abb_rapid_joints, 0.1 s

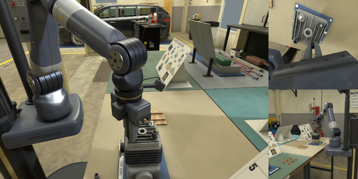R joints 55 31 82 0 66 104, 326 -375 186, 0 0 -100, 36 -93 0, 12. Torso joints 540. Base. Camera 243 -713 505, 25 86 -46, 96 -29 -3
MoveAbsJ [54.7,31.4,82.2,0.2,66.5,103.9], vmax, fine, tool0;
g_MoveTo 12.4;
Set_torso [539.8];
Set_base [0.0,0.0,0.0];

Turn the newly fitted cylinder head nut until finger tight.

MoveAbsJ [54.7,31.4,82.3,0.3,66.6,107.1], vmax, fine, tool0;
g_MoveTo 0.0;
